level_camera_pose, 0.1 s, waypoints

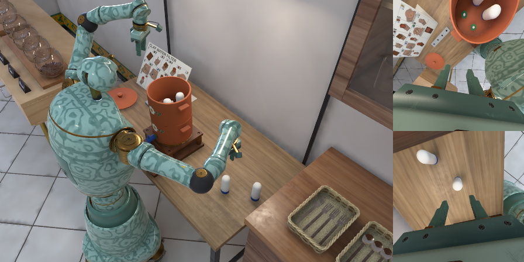R 126 1189 958, -1 100 0, -79 -1 -61, 50. L -273 859 1366, -11 99 4, -32 0 -95, 39. Base. Camera 1429, -1 72 70, 100 1 0
R531797489499600500421499439050 L432715592489599504468500405039 B500500500

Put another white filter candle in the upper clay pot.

R532815489500600500422500438050 L432715592488599504467500405039 B500501500
